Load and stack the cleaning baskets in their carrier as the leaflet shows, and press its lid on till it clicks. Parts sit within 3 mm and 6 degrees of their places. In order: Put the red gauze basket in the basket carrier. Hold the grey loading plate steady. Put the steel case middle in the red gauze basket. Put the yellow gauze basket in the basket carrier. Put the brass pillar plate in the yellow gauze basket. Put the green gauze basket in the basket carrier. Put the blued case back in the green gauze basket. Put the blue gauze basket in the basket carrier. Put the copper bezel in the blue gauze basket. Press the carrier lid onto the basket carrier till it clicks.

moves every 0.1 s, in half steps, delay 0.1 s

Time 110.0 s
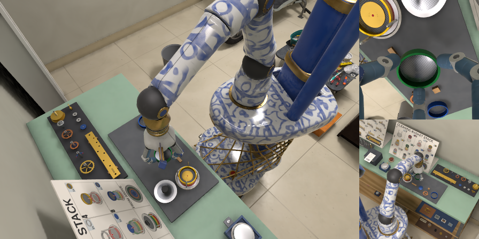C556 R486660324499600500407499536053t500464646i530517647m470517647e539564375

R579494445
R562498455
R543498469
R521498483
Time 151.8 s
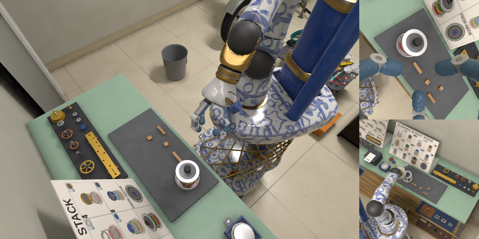C556 R514631329466582453409486540043t500470633i526514633m474515633e580558423

hold
hold
hold
hold
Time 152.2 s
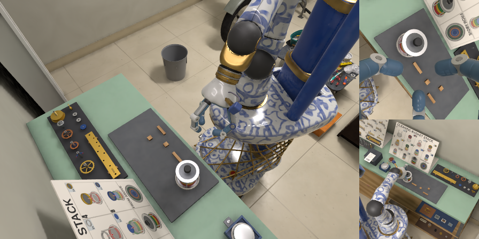C556 R514631329467582453409486540043t500470633i526514633m474515633e580558422

hold
hold
hold
hold
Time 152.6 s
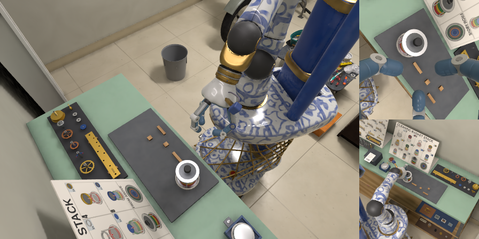C556 R514631329467582453409486540043t500470633i526514633m474515633e580558422

done
